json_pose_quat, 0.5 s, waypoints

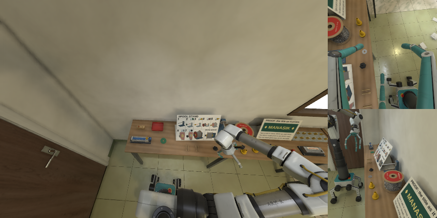R 343 -465 1050, -6 -56 -83, -84 47 -26, 131, tips 0 -71 200, 63 36 200, -63 36 200. Base. Camera 67 2 1905, 60 9 -79, 14 -99 0
{"arm": {"position": [0.343, -0.465, 1.050], "rotation": [0.165, 0.453, -0.841, 0.245], "gripper": 0.131, "thumb": [0.000, -0.071, 0.200], "index": [0.063, 0.036, 0.200], "middle": [-0.063, 0.036, 0.200]}, "base": [0.000, 0.000, 0.000]}

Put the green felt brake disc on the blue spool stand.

{"arm": {"position": [0.345, -0.417, 1.012], "rotation": [0.028, 0.514, -0.852, 0.096], "gripper": 0.089, "thumb": [0.000, -0.049, 0.200], "index": [0.043, 0.024, 0.200], "middle": [-0.043, 0.024, 0.200]}}
